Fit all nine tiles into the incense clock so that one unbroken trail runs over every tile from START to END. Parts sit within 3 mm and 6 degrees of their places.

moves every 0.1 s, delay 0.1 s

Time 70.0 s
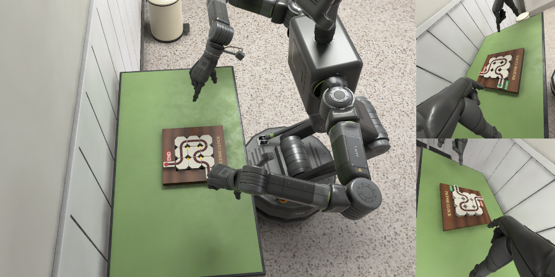C557 R498774479500600500435500424072t515487623i515605624m506543574r490541566l479539559e513735577 L513774380500600500575500434072t515513623i515395624m507456574r490459566l478461560e604741354

hold
hold
hold
hold
hold
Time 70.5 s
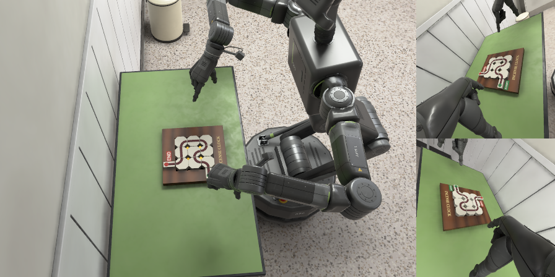C557 R498774479500600500435500424072t515487623i515605624m506543574r490541566l479539559e513735577 L513774380500600500575500434072t515513623i515395624m507456574r490459566l478461560e604741354

done
